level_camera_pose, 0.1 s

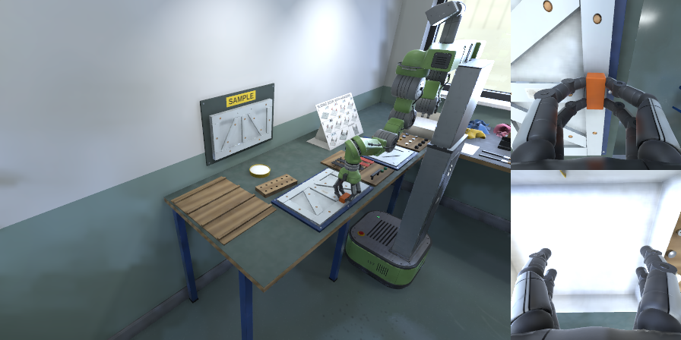R 1245 679 1930, 0 100 0, -72 0 -69, 126, tips 18 -74 147, 18 74 147, -18 74 147, -18 -74 147. L 414 763 1044, 0 100 -1, 68 -1 -73, 21, tips 19 18 145, 18 -19 145, -18 -19 145, -18 18 146. Base. Camera 809, 0 51 86, 100 0 0
R811670733500600500428500431126t500500500i500500500m500500500r500500500 L603691511500600499568499427021t500500500i500500500m500500500r500500500 B500500500

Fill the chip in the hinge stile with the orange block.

L603692511500600499568500427006t500477489i499535480m499535481r499466482
